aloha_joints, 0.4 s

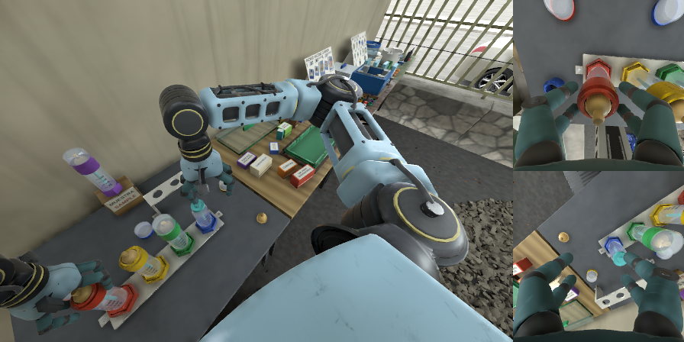R joints 95 44 -84 120 98 -97 10, 383 -118 265, 0 0 -100, 39 92 0, 68, tips 18 -42 131, 19 42 131, -19 42 131, -19 -42 131. L joints 79 64 -88 124 -98 86 -16, 389 222 153, 0 0 -100, 24 -97 0, 55, tips 19 35 131, 19 -35 131, -19 -35 131, -19 35 131. Torso joints 715. Base. Camera 114 -49 632, 51 -41 -76, -63 -78 0
[1.382, 1.123, -1.533, 2.170, -1.712, 1.508, -0.278, 0.49, 0.019, 0.035, 0.131, 0.019, -0.035, 0.131, -0.019, -0.035, 0.131, -0.019, 0.035, 0.131, 1.661, 0.765, -1.457, 2.101, 1.712, -1.690, 0.182, 0.61, 0.018, -0.042, 0.131, 0.019, 0.042, 0.131, -0.019, 0.042, 0.131, -0.019, -0.042, 0.131, 0.715, 0.000, 0.000, 0.000]

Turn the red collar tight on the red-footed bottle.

[1.380, 1.124, -1.534, 2.172, -1.715, 1.508, -0.272, 0.47, 0.019, 0.032, 0.131, 0.019, -0.033, 0.131, -0.019, -0.032, 0.131, -0.019, 0.032, 0.131, 1.661, 0.765, -1.458, 2.101, 1.712, -1.690, 0.182, 0.61, 0.018, -0.042, 0.131, 0.019, 0.042, 0.132, -0.019, 0.042, 0.131, -0.019, -0.042, 0.131, 0.715, 0.000, 0.000, 0.000]
